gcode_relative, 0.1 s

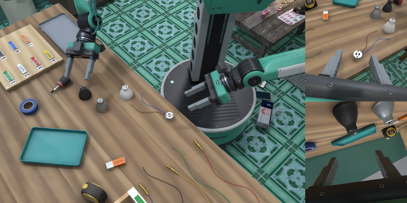R 358 -631 103, 86 -26 -43, 37 91 18, 74. L 505 -248 102, 5 -86 -50, -99 0 -11, 54. Camera 1071 -414 887, -59 4 -81, 9 100 -2

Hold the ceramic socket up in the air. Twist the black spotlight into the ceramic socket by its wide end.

T1 G91 G1 X-3.9 Y4.5 Z-5.2 A-2.2 B0.5 C3.5 S74.0
T2 G91 G1 X-1.0 Y-3.4 Z-4.5 A-1.2 B1.0 C2.4 S53.9
